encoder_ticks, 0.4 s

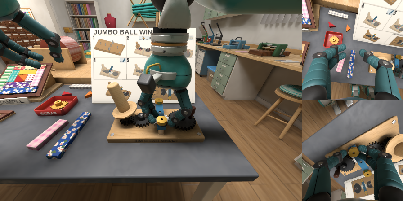R joints 80 35 -70 104 77 -90 20, 398 -28 75, 0 0 -100, 44 90 0, 28, tips 0 -23 145, 12 22 146, -12 22 147. L joints 76 82 -62 135 -122 76 -6, 462 244 201, 58 1 -81, 11 -99 7, 31, tips 0 25 146, 12 -24 147, -12 -23 146. Torso joints 477. Base. Head 0 32. Camera 197 0 251, 85 0 -53, 0 -100 0
2960,2450,1253,3235,2925,1021,2276,28,0,-23,145,12,22,146,-12,22,147,2908,2978,1345,3583,665,2911,1979,31,0,25,146,12,-24,147,-12,-23,146,477,0,0,2048,2049,2414

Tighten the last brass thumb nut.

2994,2459,1209,3227,2954,1059,1641,28,0,-23,145,12,22,146,-12,22,147,2907,2977,1344,3582,664,2910,1978,32,0,25,146,12,-23,147,-12,-23,146,477,0,0,2048,2049,2414
